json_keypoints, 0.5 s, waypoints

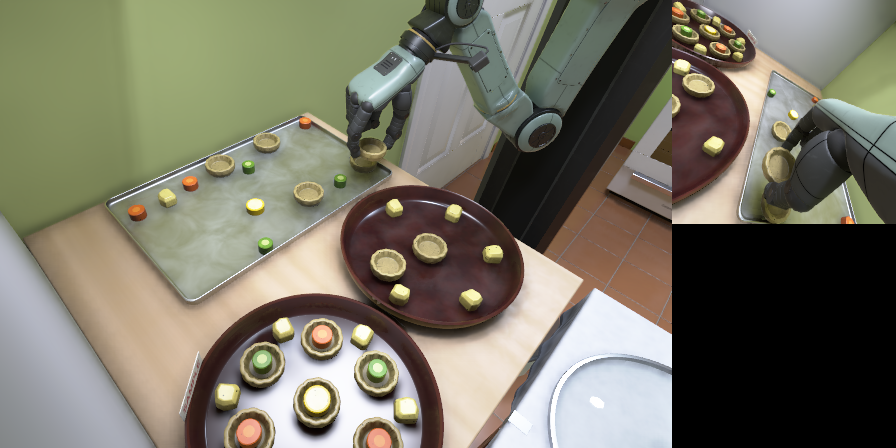R 455 -185 92, 4 -1 -100, 95 -30 4, 32, tips 20 21 149, 20 90 150, 8 53 80, -14 49 72. Base. Camera 969 167 511, -54 -44 -71, -68 73 7
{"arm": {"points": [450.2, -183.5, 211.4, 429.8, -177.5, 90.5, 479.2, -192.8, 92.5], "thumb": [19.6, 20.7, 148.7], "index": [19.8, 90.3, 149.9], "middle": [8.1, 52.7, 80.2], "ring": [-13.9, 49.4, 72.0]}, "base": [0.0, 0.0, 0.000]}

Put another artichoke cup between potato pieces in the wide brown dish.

{"arm": {"points": [455.3, -63.4, 198.8, 440.9, -61.1, 78.3, 477.9, -65.4, 79.5], "thumb": [19.5, 26.0, 148.2], "index": [20.4, 85.1, 149.3], "middle": [8.1, 52.7, 80.7], "ring": [-13.9, 48.9, 72.4]}}
